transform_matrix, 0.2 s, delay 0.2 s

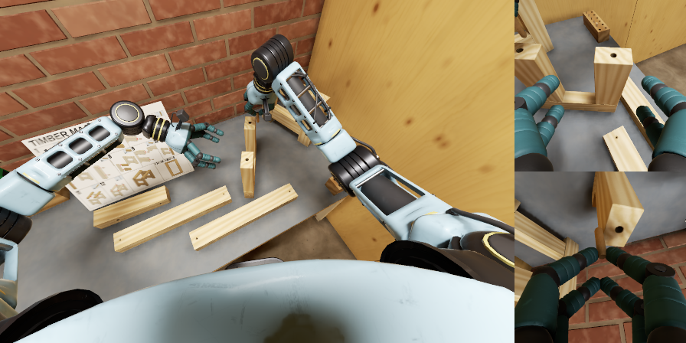R 600 -73 1052, 44 8 -89, -5 100 6, 5, tips 19 -9 131, 19 12 131, -19 6 130, -19 -6 130. L 468 72 1022, -11 -84 -53, -99 12 1, 83, tips 19 50 131, 19 -50 131, -19 -49 132, -19 50 131. Base. Camera 122 -8 1448, 51 -7 -86, -13 -99 0
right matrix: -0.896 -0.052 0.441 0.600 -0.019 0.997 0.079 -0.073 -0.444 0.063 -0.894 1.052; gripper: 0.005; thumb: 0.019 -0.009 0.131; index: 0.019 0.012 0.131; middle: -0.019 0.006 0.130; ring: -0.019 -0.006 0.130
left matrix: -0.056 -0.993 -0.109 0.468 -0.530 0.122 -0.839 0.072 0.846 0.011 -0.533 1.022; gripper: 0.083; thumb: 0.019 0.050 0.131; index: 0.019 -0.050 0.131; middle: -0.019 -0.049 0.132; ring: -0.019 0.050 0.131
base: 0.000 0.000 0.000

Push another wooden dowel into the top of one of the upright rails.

right matrix: -0.882 -0.091 0.463 0.604 -0.056 0.995 0.088 -0.044 -0.468 0.051 -0.882 1.054; gripper: 0.000; thumb: 0.019 -0.005 0.129; index: 0.019 0.004 0.129; middle: -0.019 0.002 0.129; ring: -0.019 -0.002 0.128
left matrix: -0.056 -0.992 -0.109 0.468 -0.531 0.122 -0.839 0.072 0.846 0.011 -0.533 1.022; gripper: 0.084; middle: -0.019 -0.050 0.132
